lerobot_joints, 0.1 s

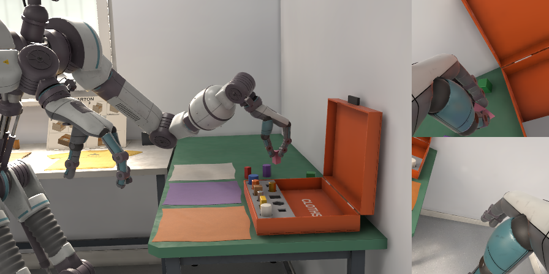R joints 86 81 -68 141 50 -71 64, 538 -297 223, 0 0 -100, 100 1 0, 119, tips 21 -14 152, 30 130 154, 6 130 155. L joints 48 41 -13 109 18 -95 52, 728 419 130, 1 -2 -100, -81 -58 0, 7, tips 22 -42 153, 30 -70 155, 6 -69 155. Torso joints 468. Camera 1138 -1027 461, -41 89 -18, 91 42 -4
{"right_j1.pos": 86.4, "right_j2.pos": 81.0, "right_j3.pos": -68.2, "right_j4.pos": 140.8, "right_j5.pos": 50.2, "right_j6.pos": -71.4, "right_j7.pos": 64.1, "right_grip.pos": 100, "right_thumb_x.pos": 21.3, "right_thumb_y.pos": -13.6, "right_thumb_z.pos": 151.9, "right_index_x.pos": 29.9, "right_index_y.pos": 129.6, "right_index_z.pos": 153.6, "right_middle_x.pos": 5.8, "right_middle_y.pos": 130.3, "right_middle_z.pos": 154.5, "left_j1.pos": 47.8, "left_j2.pos": 40.7, "left_j3.pos": -13.1, "left_j4.pos": 108.7, "left_j5.pos": 18.5, "left_j6.pos": -95.4, "left_j7.pos": 51.6, "left_grip.pos": 6, "left_thumb_x.pos": 22.0, "left_thumb_y.pos": -41.8, "left_thumb_z.pos": 153.3, "left_index_x.pos": 30.3, "left_index_y.pos": -70.4, "left_index_z.pos": 154.6, "left_middle_x.pos": 6.0, "left_middle_y.pos": -69.0, "left_middle_z.pos": 154.8, "t1.pos": 468.0}

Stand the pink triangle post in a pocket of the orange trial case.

{"right_j1.pos": 86.4, "right_j2.pos": 81.0, "right_j3.pos": -68.2, "right_j4.pos": 140.8, "right_j5.pos": 50.2, "right_j6.pos": -71.4, "right_j7.pos": 64.1, "right_grip.pos": 100, "right_thumb_x.pos": 21.2, "right_thumb_y.pos": -13.5, "right_thumb_z.pos": 151.9, "right_index_x.pos": 30.0, "right_index_y.pos": 129.5, "right_index_z.pos": 153.6, "right_middle_x.pos": 5.7, "right_middle_y.pos": 130.2, "right_middle_z.pos": 154.5, "left_j1.pos": 49.4, "left_j2.pos": 38.7, "left_j3.pos": -15.7, "left_j4.pos": 109.9, "left_j5.pos": 19.5, "left_j6.pos": -95.0, "left_j7.pos": 49.0, "left_grip.pos": 0, "left_thumb_x.pos": 22.7, "left_thumb_y.pos": -48.8, "left_thumb_z.pos": 151.3, "left_index_x.pos": 29.7, "left_index_y.pos": -65.5, "left_index_z.pos": 153.0, "left_middle_x.pos": 6.5, "left_middle_y.pos": -66.8, "left_middle_z.pos": 153.5, "t1.pos": 468.1}
